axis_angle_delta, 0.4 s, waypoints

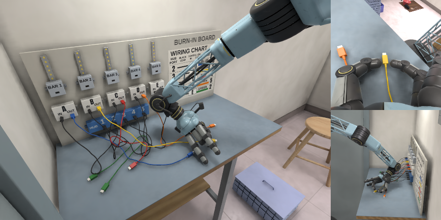R 634 65 11, -41 -67 -62, -90 42 14, 20, tips 0 -23 158, 30 125 157, 0 21 160, -30 124 157. Camera 146 392 505, 83 -22 -51, -27 -96 -3

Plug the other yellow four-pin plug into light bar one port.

position: 0.0 0.0 -0.1; rotation: 0.64 0.73 0.23 0.1; gripper: 0.6; thumb: 0.0 0.6 0.0; index: 0.0 0.1 -0.1; middle: 0.0 -0.9 0.0; ring: 0.0 0.0 0.0
